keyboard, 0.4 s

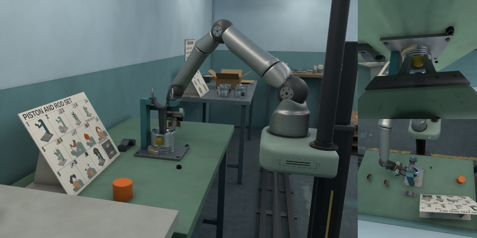R -47 420 1435, -16 77 -62, 97 1 -24, 33. Camera 1269, 0 24 97, 100 -1 0

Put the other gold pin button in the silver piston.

> a2 r1 s7 x10
